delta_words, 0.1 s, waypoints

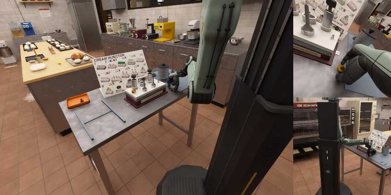R 165 516 936, -15 99 -8, -49 0 87, 24, tips 20 26 148, 20 86 150, 7 52 90, -13 48 80. Base. Camera 535, -3 53 85, 100 6 0

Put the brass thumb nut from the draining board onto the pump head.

R right 0 tipaway 0 close 10t500507500i500494500m501500499r500499499 B500500500
